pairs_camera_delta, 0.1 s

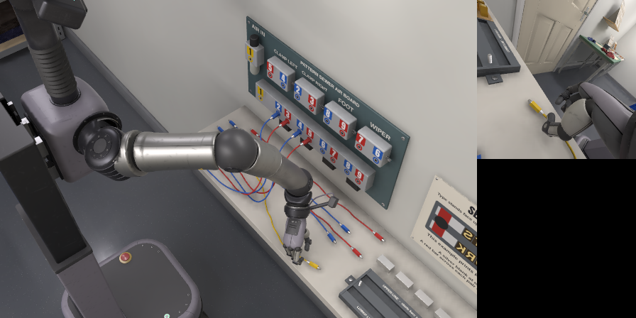R 170 250 1388, 31 71 64, -46 70 -55, 11, tips 14 23 91, 14 56 91, 5 37 62, -8 34 55. Base. Camera 1269, -4 -63 -77

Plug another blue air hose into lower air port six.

position x=+5 y=-7 z=+3 rotation rx=-0.8 ry=+0.1 rz=-2.0 grip=+4 thumb thumb_x=-1 thumb_y=-4 thumb_z=+0 index index_x=-1 index_y=+5 index_z=+0 middle middle_x=+0 middle_y=+0 middle_z=+0 ring ring_x=+0 ring_y=+0 ring_z=+0
